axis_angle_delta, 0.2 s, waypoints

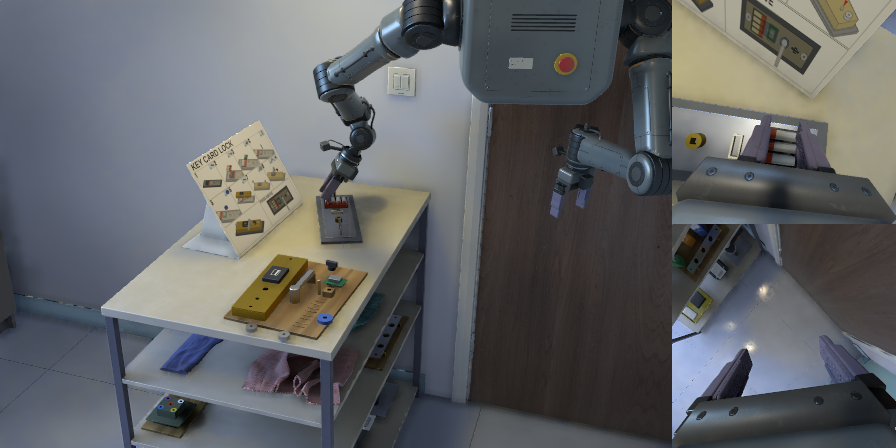R 235 -176 107, 9 7 -99, 63 -78 1, 94. L 415 511 55, -8 54 -84, 99 14 0, 36. Base. Camera -1853 307 1040, 90 7 -43, 7 -100 -1

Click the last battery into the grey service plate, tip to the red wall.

right position: 0.0 0.0 0.0
left position: 0.0 0.0 0.0; rotation: 0.01 -0.23 -0.97 0.1; gripper: 2.4
base: 0.0 0.0 0.0
